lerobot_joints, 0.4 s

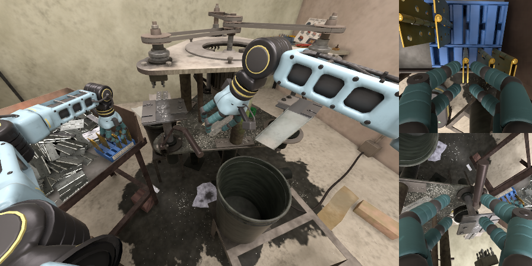R joints 111 -3 -91 67 114 -70 -71, 473 179 298, 9 44 -89, -78 59 21, 39, tips 19 -28 131, 19 28 131, -19 28 131, -19 -28 131. L joints 94 86 -99 73 -93 83 -15, 408 627 102, 0 9 -100, 100 -3 0, 12, tips 18 14 131, 19 -14 131, -19 -14 131, -19 14 131. Torso joints 518. Base. Head 29 40. Camera 128 44 573, 67 36 -65, 48 -88 0
{"right_j1.pos": 111.2, "right_j2.pos": -2.6, "right_j3.pos": -90.5, "right_j4.pos": 66.6, "right_j5.pos": 114.0, "right_j6.pos": -70.2, "right_j7.pos": -70.8, "right_grip.pos": 35, "right_thumb_x.pos": 18.6, "right_thumb_y.pos": -28.0, "right_thumb_z.pos": 131.1, "right_index_x.pos": 18.6, "right_index_y.pos": 27.7, "right_index_z.pos": 131.1, "right_middle_x.pos": -18.6, "right_middle_y.pos": 27.7, "right_middle_z.pos": 131.1, "right_ring_x.pos": -18.6, "right_ring_y.pos": -27.7, "right_ring_z.pos": 131.1, "left_j1.pos": 94.0, "left_j2.pos": 86.1, "left_j3.pos": -99.4, "left_j4.pos": 72.7, "left_j5.pos": -93.0, "left_j6.pos": 83.4, "left_j7.pos": -14.5, "left_grip.pos": 10, "left_thumb_x.pos": 18.3, "left_thumb_y.pos": 13.9, "left_thumb_z.pos": 131.1, "left_index_x.pos": 18.6, "left_index_y.pos": -14.0, "left_index_z.pos": 131.2, "left_middle_x.pos": -18.6, "left_middle_y.pos": -14.0, "left_middle_z.pos": 131.3, "left_ring_x.pos": -18.6, "left_ring_y.pos": 13.6, "left_ring_z.pos": 131.1, "t1.pos": 518.1, "forward.pos": 0.0, "left.pos": 0.0, "turn_left.pos": 0.0, "pan.pos": 28.6, "tilt.pos": 40.2}

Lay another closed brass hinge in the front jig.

{"right_j1.pos": 111.2, "right_j2.pos": -2.6, "right_j3.pos": -90.5, "right_j4.pos": 66.5, "right_j5.pos": 114.0, "right_j6.pos": -70.2, "right_j7.pos": -70.8, "right_grip.pos": 36, "right_thumb_x.pos": 18.6, "right_thumb_y.pos": -27.9, "right_thumb_z.pos": 131.2, "right_index_x.pos": 18.6, "right_index_y.pos": 28.2, "right_index_z.pos": 131.3, "right_middle_x.pos": -18.6, "right_middle_y.pos": 28.2, "right_middle_z.pos": 131.3, "right_ring_x.pos": -18.6, "right_ring_y.pos": -28.2, "right_ring_z.pos": 131.3, "left_j1.pos": 94.0, "left_j2.pos": 86.1, "left_j3.pos": -99.5, "left_j4.pos": 72.7, "left_j5.pos": -93.0, "left_j6.pos": 83.3, "left_j7.pos": -14.5, "left_grip.pos": 1, "left_thumb_x.pos": 18.3, "left_thumb_y.pos": 8.9, "left_thumb_z.pos": 131.1, "left_index_x.pos": 18.6, "left_index_y.pos": -9.0, "left_index_z.pos": 131.2, "left_middle_x.pos": -18.6, "left_middle_y.pos": -9.0, "left_middle_z.pos": 131.2, "left_ring_x.pos": -18.6, "left_ring_y.pos": 8.6, "left_ring_z.pos": 131.1, "t1.pos": 518.1, "forward.pos": -0.1, "left.pos": -0.1, "turn_left.pos": 0.0, "pan.pos": 28.6, "tilt.pos": 40.2}
